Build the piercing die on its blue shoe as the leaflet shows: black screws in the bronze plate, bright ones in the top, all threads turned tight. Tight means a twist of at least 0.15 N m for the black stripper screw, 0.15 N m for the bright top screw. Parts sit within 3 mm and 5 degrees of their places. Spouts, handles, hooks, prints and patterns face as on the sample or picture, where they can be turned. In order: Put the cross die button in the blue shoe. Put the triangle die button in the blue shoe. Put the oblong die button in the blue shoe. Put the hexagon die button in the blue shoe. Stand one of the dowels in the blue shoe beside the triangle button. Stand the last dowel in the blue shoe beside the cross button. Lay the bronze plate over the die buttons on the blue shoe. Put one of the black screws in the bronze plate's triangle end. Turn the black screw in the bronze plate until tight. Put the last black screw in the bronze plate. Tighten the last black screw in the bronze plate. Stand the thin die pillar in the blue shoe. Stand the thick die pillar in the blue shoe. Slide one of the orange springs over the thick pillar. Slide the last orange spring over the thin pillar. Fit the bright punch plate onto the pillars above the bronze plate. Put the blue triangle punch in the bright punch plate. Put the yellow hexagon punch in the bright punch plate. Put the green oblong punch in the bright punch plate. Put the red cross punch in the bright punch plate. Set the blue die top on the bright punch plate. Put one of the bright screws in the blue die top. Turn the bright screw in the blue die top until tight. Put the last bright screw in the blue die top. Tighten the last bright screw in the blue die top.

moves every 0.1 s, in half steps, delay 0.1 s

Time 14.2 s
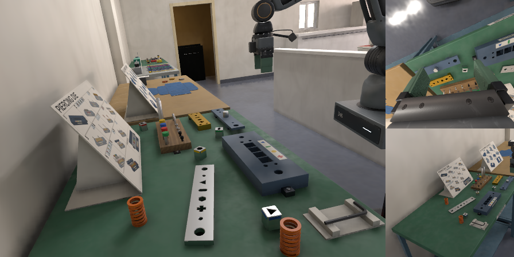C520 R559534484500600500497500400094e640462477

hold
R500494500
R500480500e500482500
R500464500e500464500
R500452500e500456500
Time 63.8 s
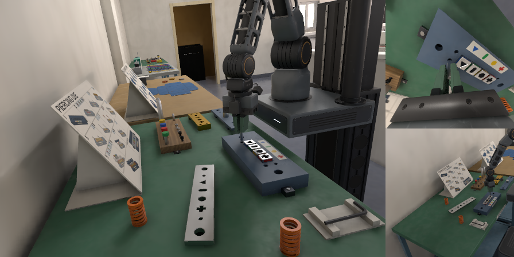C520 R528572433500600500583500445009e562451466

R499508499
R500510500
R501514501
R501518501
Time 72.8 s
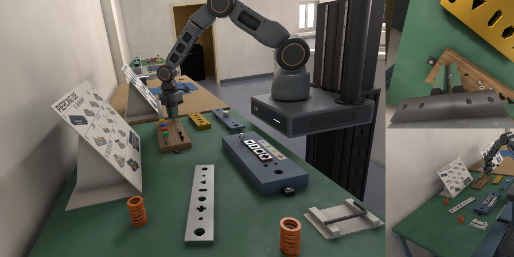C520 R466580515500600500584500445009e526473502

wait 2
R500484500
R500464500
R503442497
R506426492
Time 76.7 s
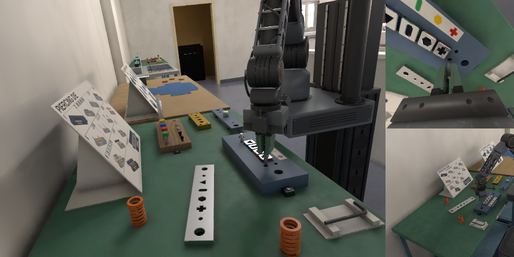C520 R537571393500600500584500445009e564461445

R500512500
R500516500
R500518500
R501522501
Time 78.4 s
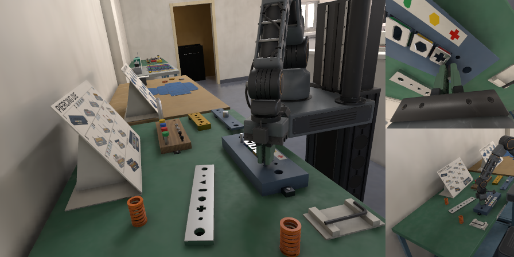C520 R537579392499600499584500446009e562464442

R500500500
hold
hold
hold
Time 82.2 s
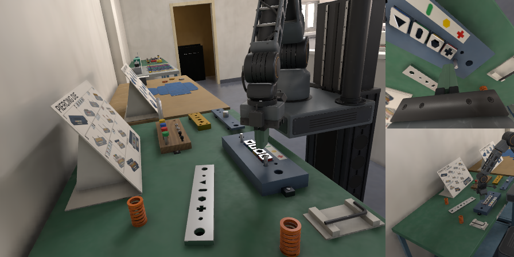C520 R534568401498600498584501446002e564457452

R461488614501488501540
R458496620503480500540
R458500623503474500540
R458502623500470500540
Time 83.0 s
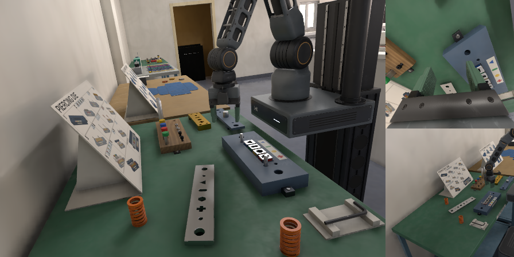C520 R517567449499600499598500479070e562449474

R458508623501466501500
R456510621503466500500
R456512621503466500500
R456514624503468500500
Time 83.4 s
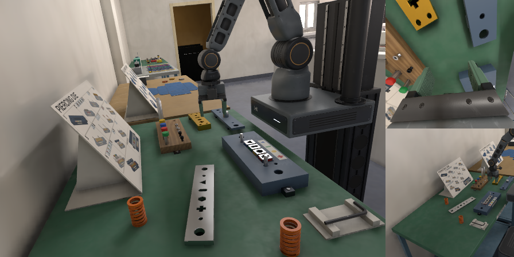C520 R508569476500600499600500504072e557450483

R458516623503470500500
R456520621503478500500
R458524617501486501500
R464534600501492501500
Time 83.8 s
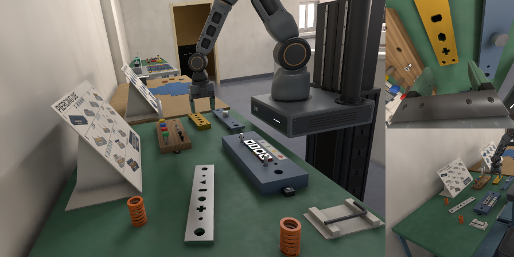C520 R498573504500600499597500524072e547455496

R472542577
R483540545
R493532518
R497518503
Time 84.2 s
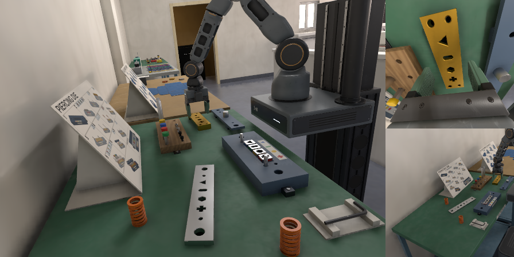C520 R494580515500600499597500525072e540460502

hold
hold
hold
R500506500
R501516499501498499500
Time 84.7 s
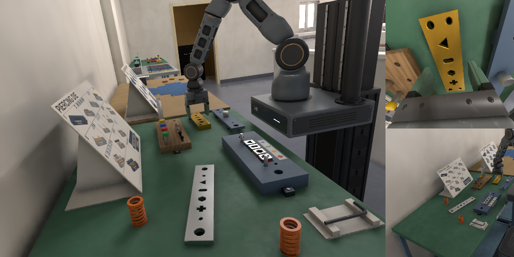C520 R494582515500600500597500525072e538462502

R500526500
R500530500
R500526500
R500516500
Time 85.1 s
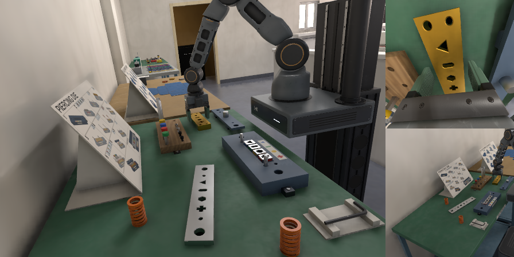C520 R494587515500600500597500526072e536464503

R500508500
R500502500
hold
R500500500500500500460
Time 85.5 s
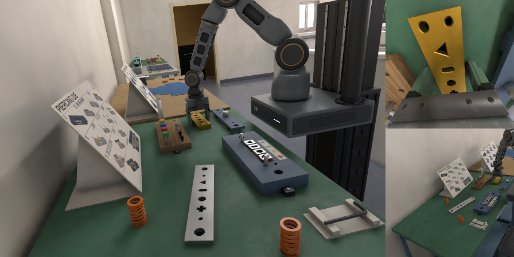C520 R494589515500600500597500526072e534466503

R500500500500500500460
R500500500500500500460
hold
R500500500500500500460
R500500500500500500490
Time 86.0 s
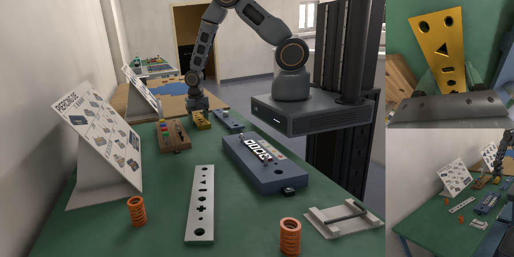C520 R494589515500600500597500526056e534466504

R500500500500500500490
R500500500500500500490
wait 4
R500484500
R501464496
R509442477
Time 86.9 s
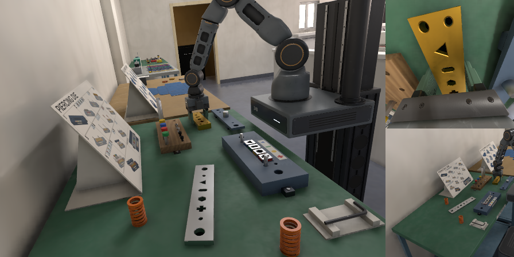C520 R494588515501600500597499526056e535465503

R520428452
R529434427
R535448410
R539462403500502500500
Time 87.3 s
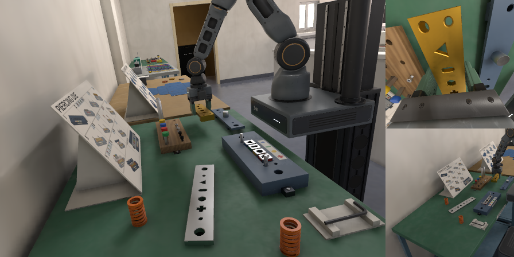C520 R499575503500600501597500526056e545456497

R542468400
R542470400
R542472400499502499500
R541476399
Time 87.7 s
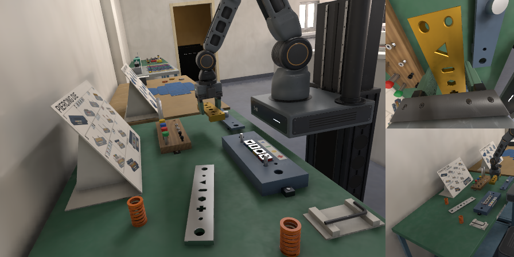C520 R508569482500600501597500525056e555450487

R542478397499502501500
R544480396499502501500
R544480396
R542482397499502499500
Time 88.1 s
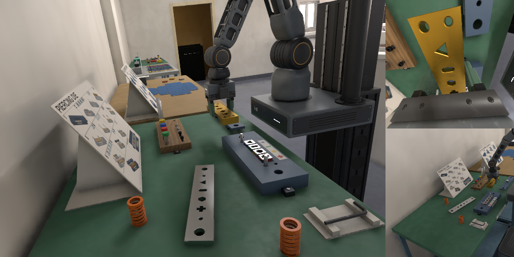C520 R517566460500600501597500523056e563448480

R542484397
R541486396
R541488396500502500500
R541492396
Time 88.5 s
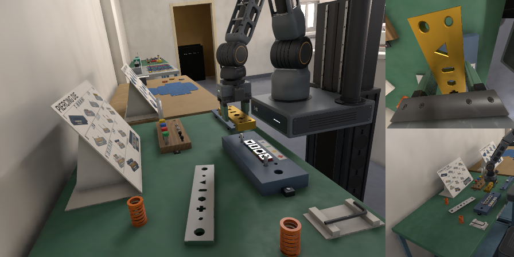C520 R526563438500600501598500522056e567448473

R542496397
R538508410
R529520427497500500500
R517526455
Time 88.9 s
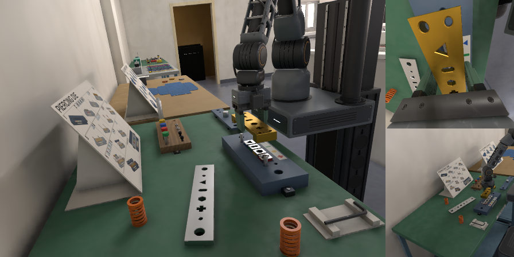C520 R535565418500600501598500521056e567451463

R506522480
R500512497
hold
hold
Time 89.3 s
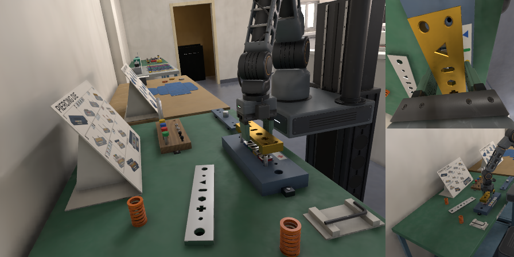C520 R536570414500600500598500521056e565454457

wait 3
R501498501
R501504501
R501508501
R500508500
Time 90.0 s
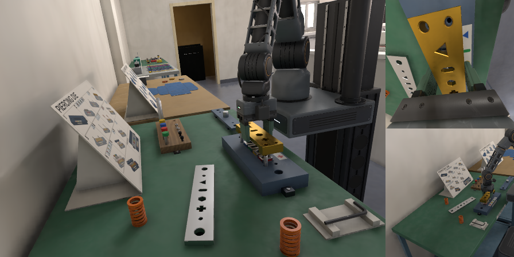C520 R536572414500600500598500521056e564455456

R500508500
R500510500
R501516501
R501520501
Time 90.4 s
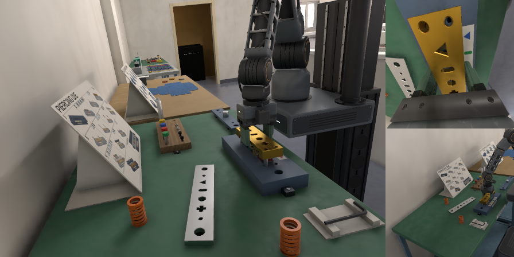C520 R536574414499600500598500521056e563456454

R501522501
R503522500
R501518501
R501520501
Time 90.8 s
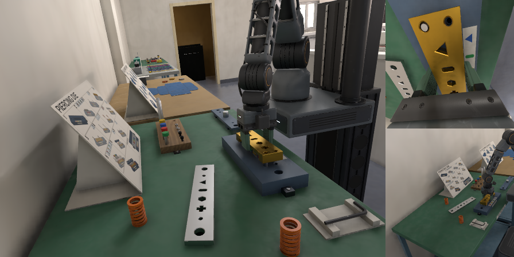C520 R536578414499600500598501521056e562457452

R501518501
R501520501
R503522503
hold
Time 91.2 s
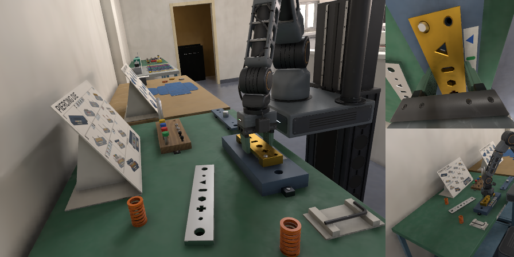C520 R536580414500600501598500521056e561459451

hold
R501512501
R500514500500500500510
R500512500
hold
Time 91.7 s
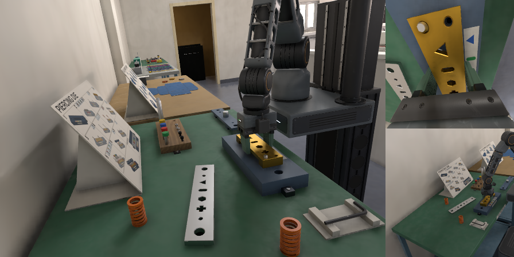C520 R536580414500600501598500521056e561459451

hold
R501498501
R501486501
R500472500
